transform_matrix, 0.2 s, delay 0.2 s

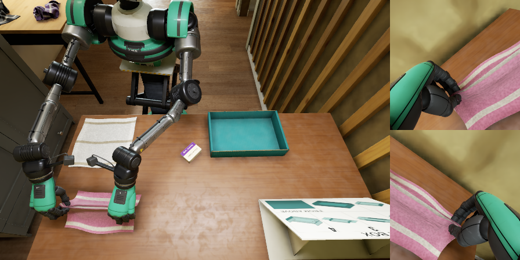R 749 -79 73, -1 7 -100, 98 17 0, 3, tips 14 42 122, 16 60 125, 4 60 125, -13 55 122, -27 57 109. L 733 113 73, 1 -10 -99, -100 1 -1, 2, tips 14 -42 122, 18 -60 125, 4 -59 124, -12 -55 122, -27 -57 109. Base. Camera 833 375 774, -54 -8 -84, -15 99 0
right matrix: -0.172 0.985 -0.011 0.749 0.982 0.173 0.075 -0.079 0.076 0.002 -0.997 0.073; gripper: 0.003; thumb: 0.014 0.042 0.122; index: 0.016 0.060 0.125; middle: 0.004 0.060 0.125; ring: -0.013 0.055 0.122; little: -0.027 0.057 0.109
left matrix: -0.009 -1.000 0.005 0.733 -0.995 0.008 -0.103 0.113 0.103 -0.006 -0.995 0.073; gripper: 0.002; thumb: 0.014 -0.042 0.122; index: 0.018 -0.060 0.125; middle: 0.004 -0.059 0.124; ring: -0.012 -0.055 0.122; little: -0.027 -0.057 0.109
base: 0.000 0.000 0.000

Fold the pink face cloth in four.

right matrix: -0.187 0.982 0.011 0.748 0.980 0.186 0.076 -0.066 0.073 0.025 -0.997 0.114; gripper: 0.000; thumb: 0.021 0.076 0.102; index: 0.020 0.037 0.115; middle: 0.005 0.049 0.120
left matrix: 0.003 -1.000 0.031 0.729 -0.994 -0.006 -0.106 0.128 0.106 -0.031 -0.994 0.114; gripper: 0.000; thumb: 0.021 -0.076 0.102; index: 0.020 -0.037 0.115; middle: 0.005 -0.048 0.120
